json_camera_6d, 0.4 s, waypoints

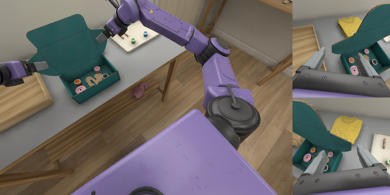R -192 -299 560, -71 7 70, 35 -82 44, 86. L -445 -118 462, -13 -36 92, 99 -15 8, 86. Base. Camera 553, 0 -47 -88
{"right": {"position": [-0.192, -0.299, 0.560], "rotation": [-0.603, -0.564, -0.564, 0.355, -0.823, 0.444], "gripper": 0.086}, "left": {"position": [-0.445, -0.118, 0.462], "rotation": [-0.111, -0.921, -0.373, 0.986, -0.150, 0.076], "gripper": 0.086}, "base": [0.000, 0.000, 0.000]}

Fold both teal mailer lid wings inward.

{"right": {"position": [-0.211, -0.298, 0.578], "rotation": [-0.604, -0.564, -0.564, 0.355, -0.823, 0.443], "gripper": 0.086}, "left": {"position": [-0.448, -0.127, 0.486], "rotation": [-0.123, -0.921, -0.370, 0.984, -0.161, 0.073], "gripper": 0.086}, "base": [0.000, 0.000, 0.000]}
